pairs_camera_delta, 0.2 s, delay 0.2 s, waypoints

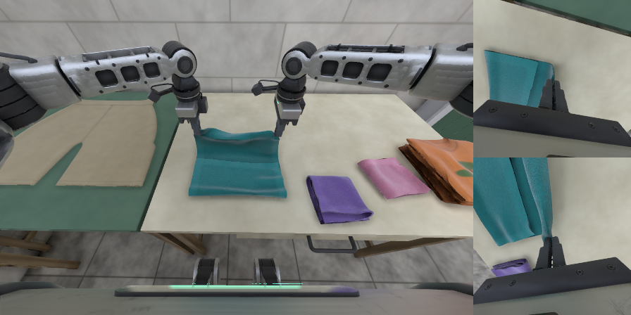R 136 -84 510, -1 61 79, 2 -79 61, 4. L -128 -89 516, 0 61 79, 2 -79 61, 3. Base. Head 0 52. Camera 1237, 0 -62 -79

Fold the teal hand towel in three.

R: position x=-1 y=+42 z=-39 rotation rx=-1.2 ry=+0.3 rz=-0.3 grip=-3 | L: position x=-1 y=+41 z=-39 rotation rx=-0.8 ry=+0.0 rz=+0.0 grip=-1 | base forward=+0 left=+0 turn_left=+0.0 | head pan=-0.2 tilt=-0.1
